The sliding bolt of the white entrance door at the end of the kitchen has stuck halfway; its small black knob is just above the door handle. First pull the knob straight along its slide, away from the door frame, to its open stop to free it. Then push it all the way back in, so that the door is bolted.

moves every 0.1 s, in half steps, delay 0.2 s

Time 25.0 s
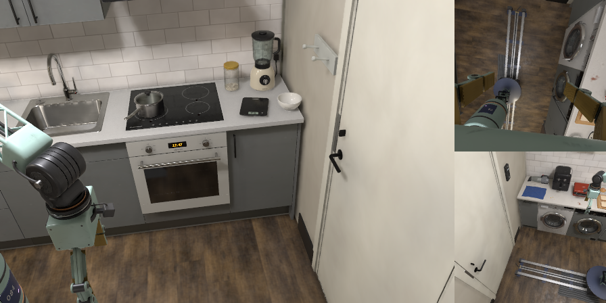C537 R403709405500600500512500401176e302580448

hold
B503500502
B509500508
B518500516
B528500525
B537499532
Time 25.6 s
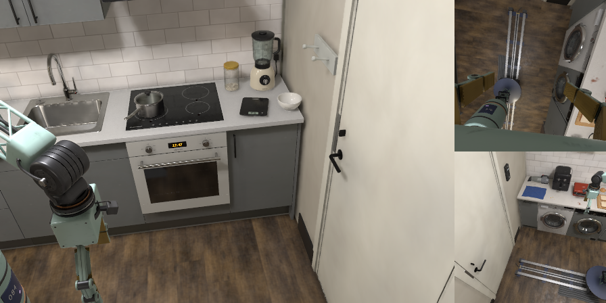C537 R408709409501600500514500401176e306580450

B545497539
B552496544
B558494549
B562491553
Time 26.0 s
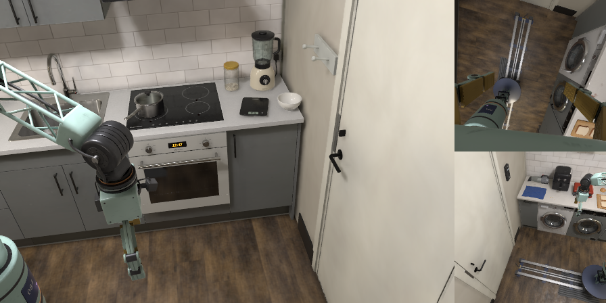C537 R432709430500600500526500403176e326580459

B564488556
B565485557
B565483557
B563480556
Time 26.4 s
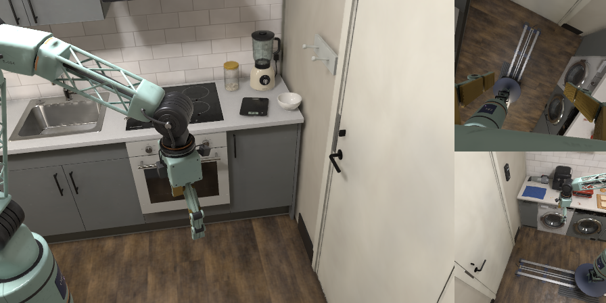C537 R465709462500600499541499409176e356580472

B559478554
B555477551
B549477546
B542478541
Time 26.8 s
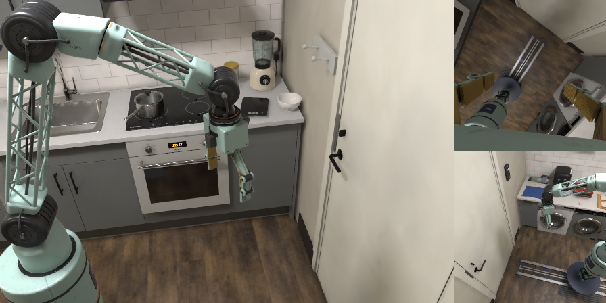C537 R493709493500600499556499417176e384580486

B534481535
B527484528
B519488519
B511493511
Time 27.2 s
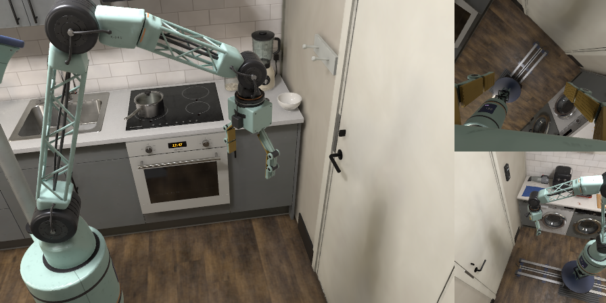C537 R508709514500600499565499424176e400580494

hold
hold
hold
hold
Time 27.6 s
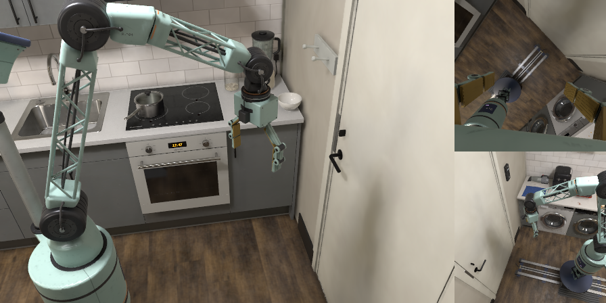C537 R510709517500600500566500425176e403580496

hold
hold
R506506510502502495497
R515512522506504490490
R523518537511506480500
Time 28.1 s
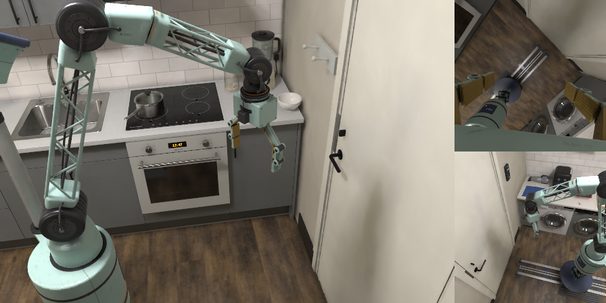C537 R510709517501600500566500425176e402580496

R536526551516506472482
R540532567519508469500
R546538577518510467492
R546542582519510469500
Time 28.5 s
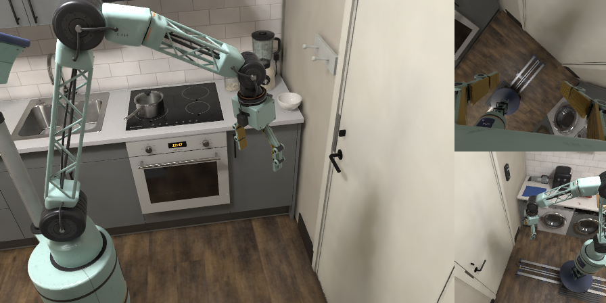C537 R517714527515598508562497422158e400579497

R547542586521510468492
R548544585519510469500
R545544587518508471492
R544544590516508472500
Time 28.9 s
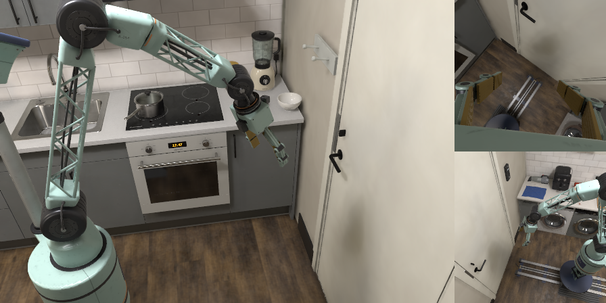C537 R527724544537591518554494416142e403581502

R544544585515508473492
R541540585514506476500
R538538579512506477492
R538536584512506477500
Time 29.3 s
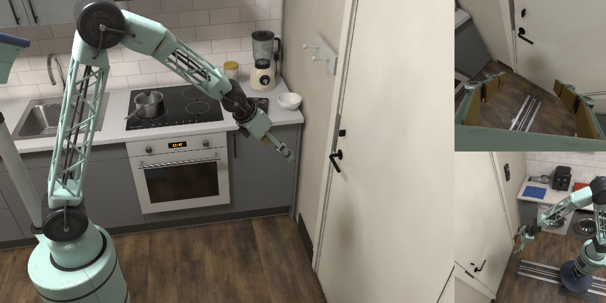C537 R537734563554581523548494412125e413586511

R540538595511508475492
R546542593510508473500
R550546589512508473492
R550544589511508471500
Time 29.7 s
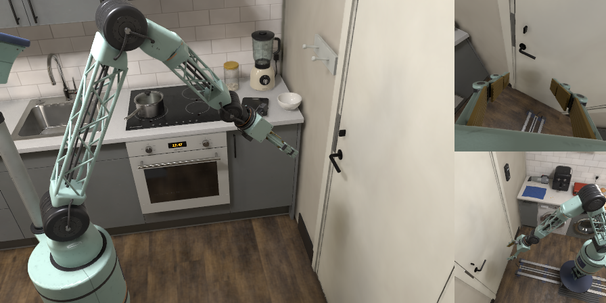C537 R546742580567569526542493409109e424594525

R552542588511508471490
R555542584512510468500
R557542580511510466500
R557538576511510466490
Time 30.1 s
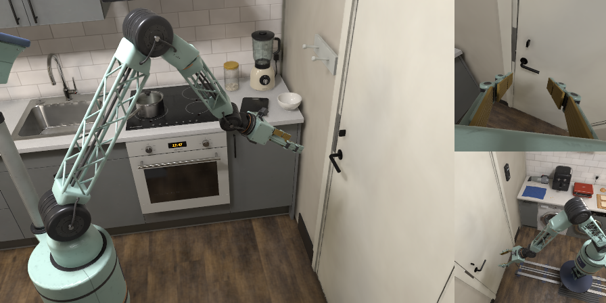C537 R558752599581553525534493406090e438610545

R557532569513510465500
R561530562513512463493
R563528554513512463500
R561520543512512464500
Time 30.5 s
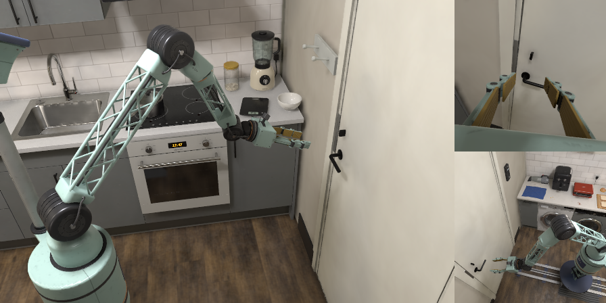C537 R571759614592532521524494403077e449632564

R557512532513512465500
R549510525511510471500
R536506514509506479500
R523500503504502486500
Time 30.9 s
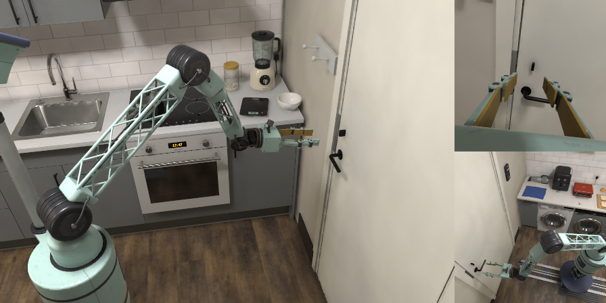C537 R584763623599508513514498401074e458654577

R510498501
R503500501501500497500
hold
hold
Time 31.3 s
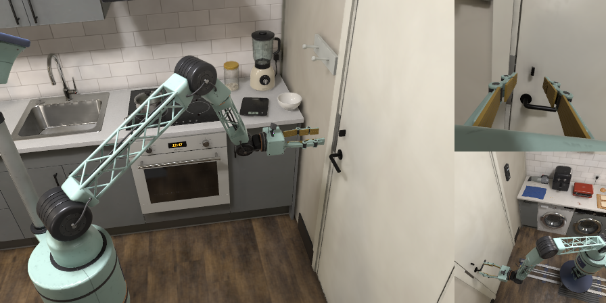C537 R588764624599500511511499401074e461660578

R516500500500500500493
R533498502500500500481
R551494501
R559488499502498499472
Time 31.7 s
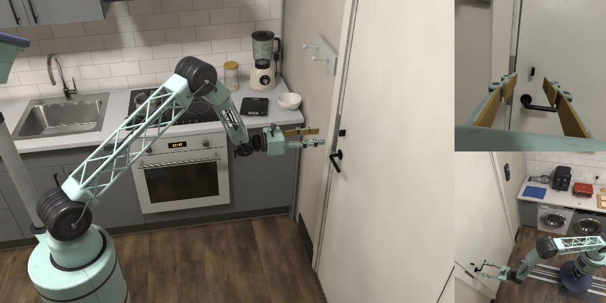C537 R590763624599500511511500401074e462661578

R564490498
R563494501500498500490
R555496503
R547498506500498500497
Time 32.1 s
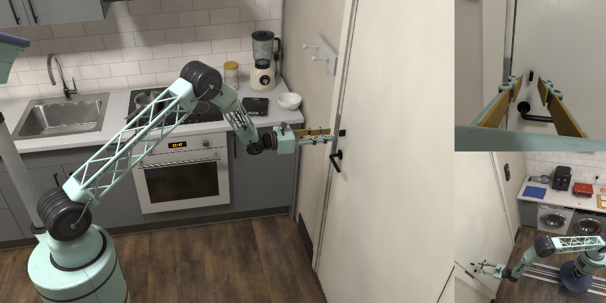C537 R603762624599499511511500401041e467665574

R534500504
R520502503
R508500502
R503500501
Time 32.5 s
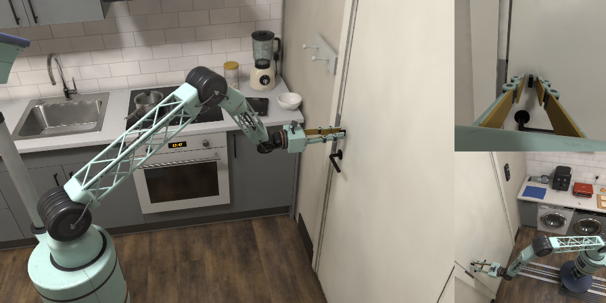C537 R613761625599499511511500401032e470669573

hold
R500498500500498500468
hold
hold
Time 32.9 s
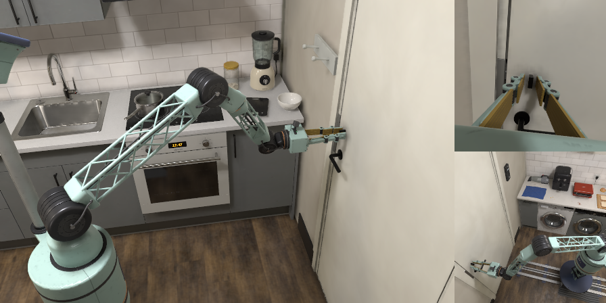C537 R613761625599499512512500401032e471669572

R498500501
hold
hold
hold
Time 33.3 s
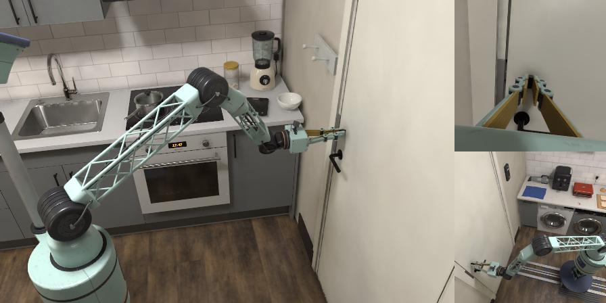C537 R613761625599499512512500401011e471668572

hold
R502500495
R503500489
R505500484
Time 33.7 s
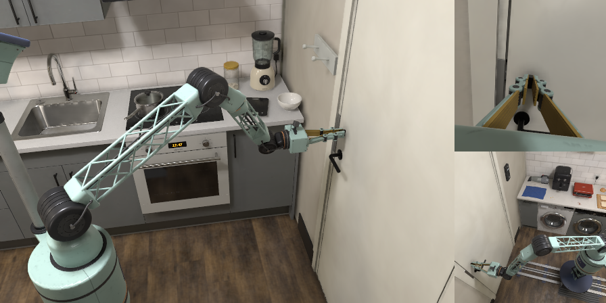C537 R613761625599499512512500401011e471668572

R504500479
R506500478
R506500478
R506500478
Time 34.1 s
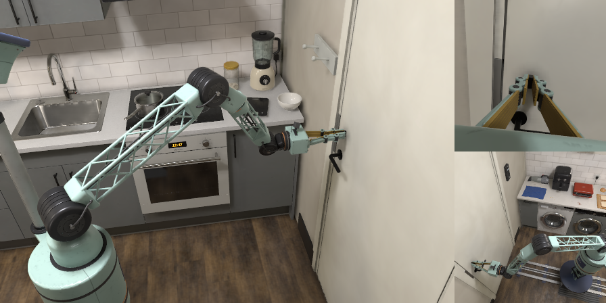C537 R614761621599499512512500401011e472667570

R506500478
R507500475
R507500475
hold
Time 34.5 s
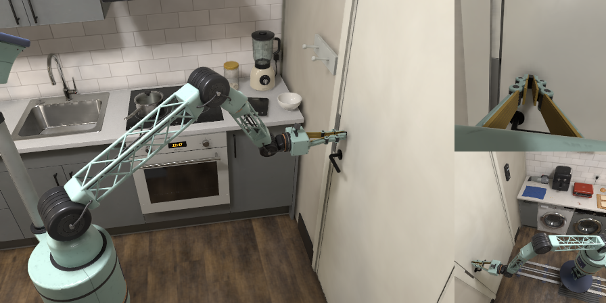C537 R614761620599499513513500401011e472667569

R508500477
hold
hold
R505500481
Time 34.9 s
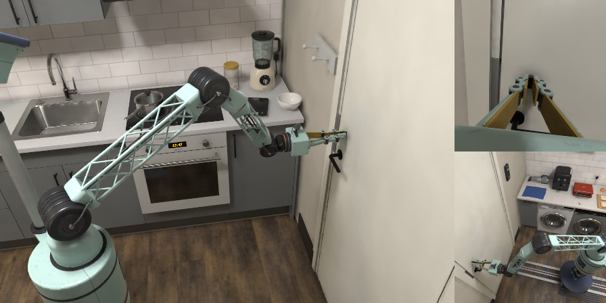C537 R614761620599499514514500401011e472667569

R505500488
R503500498
R503500505
R502500512
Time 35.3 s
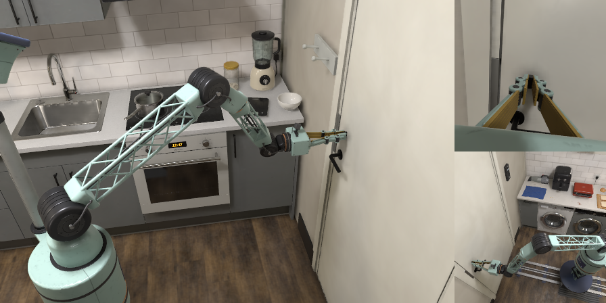C537 R614761621599499513513500401011e472667569

R500500521
R500500528
R500500528
R499500526
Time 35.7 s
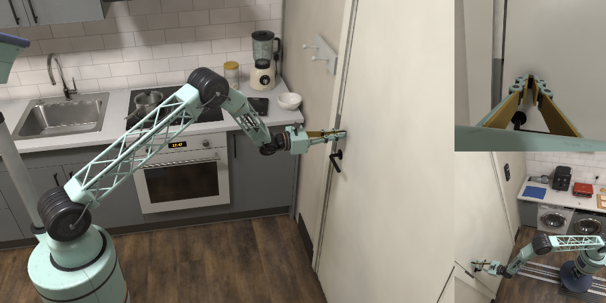C537 R613761624599499512512500401011e471668572

R497500527
R497500527
R496500525
R497500527
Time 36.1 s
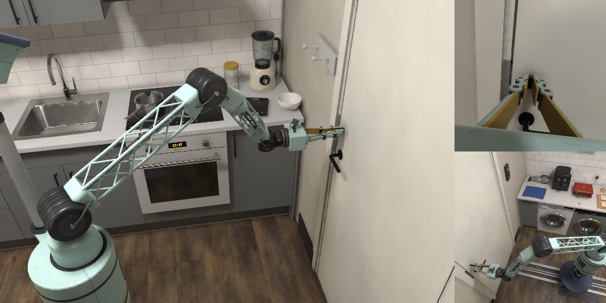C537 R613761629599499511511500401011e470670575

R498500529
hold
hold
R498500517501498502528
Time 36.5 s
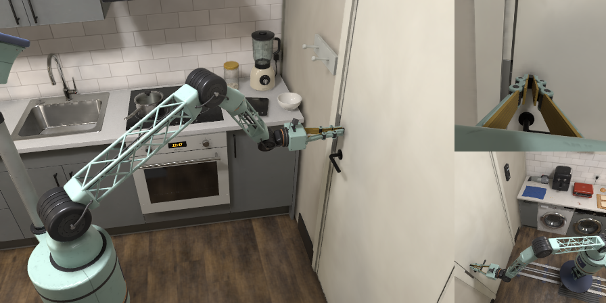C537 R613761629599499510510500401011e469670575

R499500510
R499500505
R497500502501496502528
R490500494
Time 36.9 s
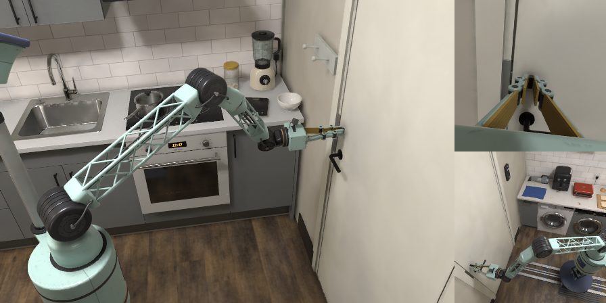C537 R612761630599499511511500401026e469670576

R482500492500498500510
R465500495
R448500493500502500507
R436500493
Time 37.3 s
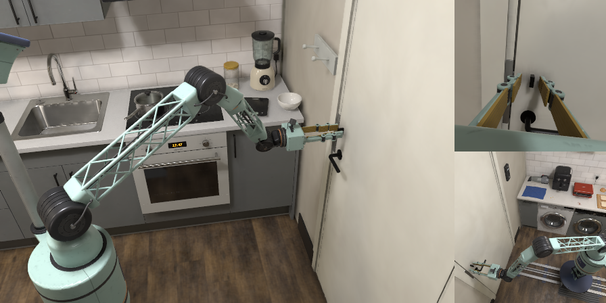C537 R608761629599500513513500401048e468667575

R432500493500502500507
R431500491
R431502491500502500507
R432502493
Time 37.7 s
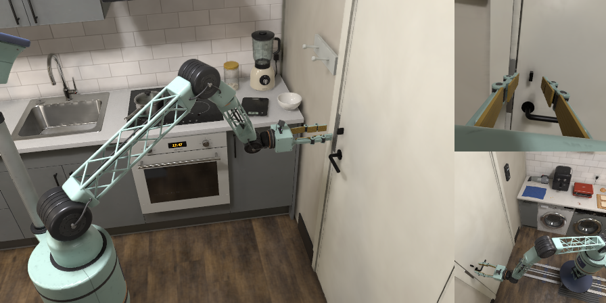C537 R593761626599500513513501401064e462660577

R438500492
R453500494500502500503
R469500497
R485500497
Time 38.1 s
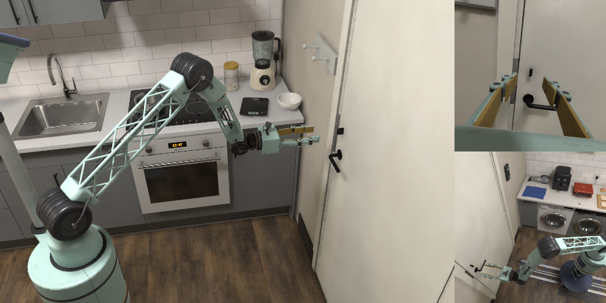C537 R580761625599500513513500401074e457655579

hold
hold
R500500500
hold
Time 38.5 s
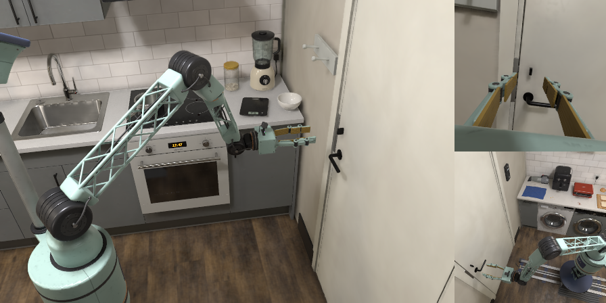C537 R578761625599500512512500401074e456655580

hold
hold
hold
hold
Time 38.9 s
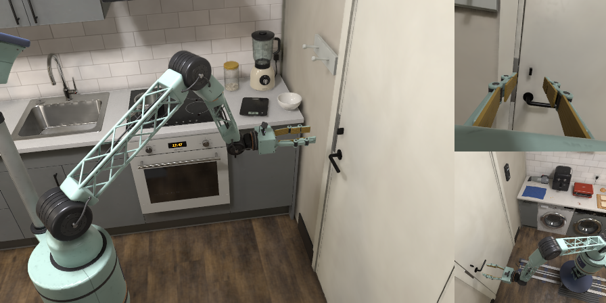C537 R578761625599500512512500401074e456655580

hold
hold
hold
hold
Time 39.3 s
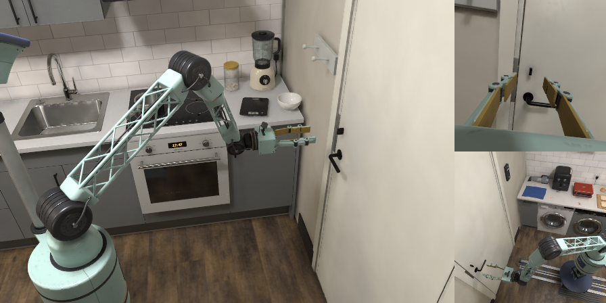C537 R578761625599500512512500401074e456655580

done
